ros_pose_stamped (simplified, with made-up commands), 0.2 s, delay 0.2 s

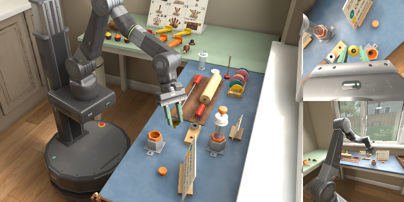R 711 -81 124, 39 -18 -90, -42 -91 0, 35. Camera 1196 -822 852, -51 63 -58, 78 63 0
pose: {position: {x: 0.7112, y: -0.0807, z: 0.1240}, orientation: {x: 0.952, y: -0.211, z: 0.218, w: 0.049}}
gripper: {position: 0.0350}

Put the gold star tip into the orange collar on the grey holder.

pose: {position: {x: 0.6600, y: -0.1387, z: 0.1031}, orientation: {x: 0.968, y: -0.082, z: 0.236, w: 0.020}}
gripper: {position: 0.0317}
